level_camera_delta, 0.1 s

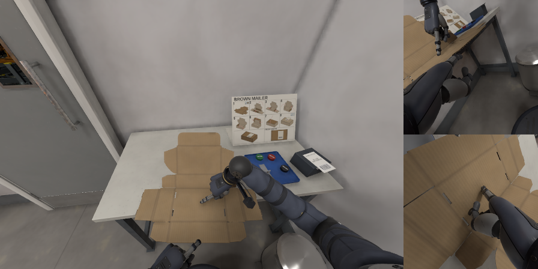R 99 578 297, 34 89 30, -91 39 -15, 0, tips 31 83 87, 26 149 90, 6 40 64, -10 38 58, -21 38 55. L -55 672 82, 38 91 17, -60 38 -71, 0, tips 31 -83 87, 26 -143 98, 6 -40 64, -9 -38 59, -21 -38 54. Base. Camera 1382, 0 64 77, 100 0 0

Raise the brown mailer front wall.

R504506499500498494500t500500500i509494507m500500500r500500500l501500500 L501471501496501504500t500500500i501500499m500500501r500500500l500500500 B500500500
